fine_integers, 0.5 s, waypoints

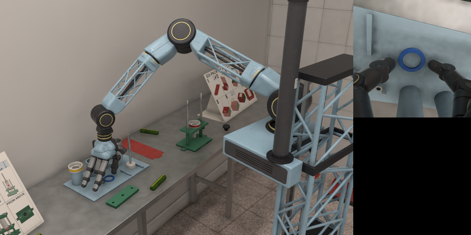R 586 510 811, 0 1 -100, -38 92 1, 56, tips 0 -41 175, 30 123 159, 0 38 178, -30 122 160. Base. Camera -696 1162 1729, 70 -57 -42, -64 -77 -1
58607,50994,81147,-6145,30802,207,5590,0,-4094,17545,3034,12282,15873,0,3826,17822,-3034,12167,15970,0,0,0

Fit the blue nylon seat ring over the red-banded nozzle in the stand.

58488,50960,81180,-6147,30805,261,4370,0,-3448,17621,3034,12556,15694,0,3206,17823,-3034,12444,15728,-59,-2,-3
